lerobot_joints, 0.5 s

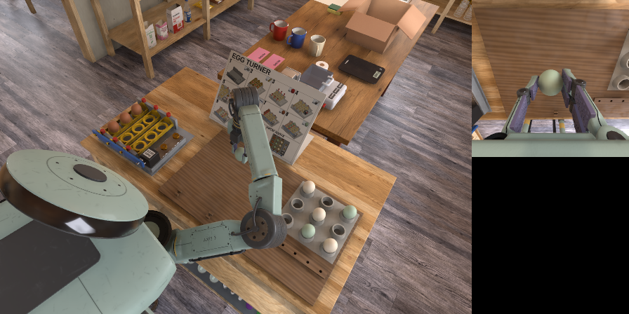R joints 53 120 -65 101 -55 106 50, 632 54 142, 0 -1 -100, 18 -98 1, 40. Torso joints 523. Base. Camera 144 -388 985, 44 41 -80, 73 -68 4
{"j1.pos": 53.2, "j2.pos": 119.5, "j3.pos": -64.7, "j4.pos": 101.4, "j5.pos": -55.1, "j6.pos": 105.6, "j7.pos": 49.6, "grip.pos": 34, "t1.pos": 523.5, "forward.pos": 0.0, "left.pos": 0.0, "turn_left.pos": 0.0}

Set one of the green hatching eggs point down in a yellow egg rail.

{"j1.pos": 34.9, "j2.pos": 119.4, "j3.pos": -65.4, "j4.pos": 100.3, "j5.pos": -55.4, "j6.pos": 105.4, "j7.pos": 66.1, "grip.pos": 31, "t1.pos": 523.4, "forward.pos": -0.2, "left.pos": -0.1, "turn_left.pos": 0.0}
